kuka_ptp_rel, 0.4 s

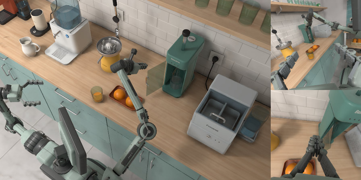R joints 109 9 -63 69 -132 102 56, 719 -34 258, 77 -14 -63, -17 -98 1, 0. L joints 11 56 76 128 -47 90 2, 275 317 244, 62 -78 -7, -78 -63 -1, 116. Torso joints 240. Camera -139 -551 1416, 48 33 -81, 56 -83 0

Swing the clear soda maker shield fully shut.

R: PTP_REL {A1 0.07, A2 6.65, A3 -2.50, A4 7.40, A5 4.89, A6 1.49, A7 2.86}
R: GRIP(0.8)
L: PTP_REL {A1 -0.03, A2 -0.24, A3 0.07, A4 0.00, A5 0.00, A6 0.17, A7 -0.11}
SET_torso({t1 0.8})
